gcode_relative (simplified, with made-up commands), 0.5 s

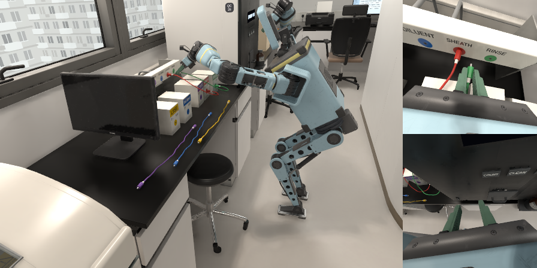R 332 -274 1218, 63 17 -76, 24 -97 -2, 40. L 759 216 1041, 73 3 -68, 4 -100 0, 13. Base. Camera -77 1813 1504, 36 -81 -45, -92 -38 -6

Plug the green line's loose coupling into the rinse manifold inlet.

T2 G91 G1 X16.0 Y-39.8 Z-4.2 A0.0 B0.0 C0.0 S0.3
